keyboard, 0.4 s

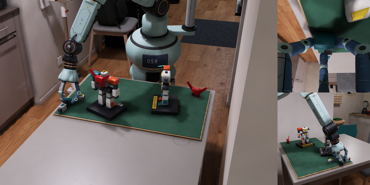R -349 812 1331, -16 91 -38, 64 -20 -74, 35, tips 0 -28 146, 25 18 146, -16 10 143. Base. Camera 1603, 0 50 86, 100 0 0

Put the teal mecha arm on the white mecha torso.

> d12 r58 s3 k2 e4 l4 x15 index -1 -1 -1
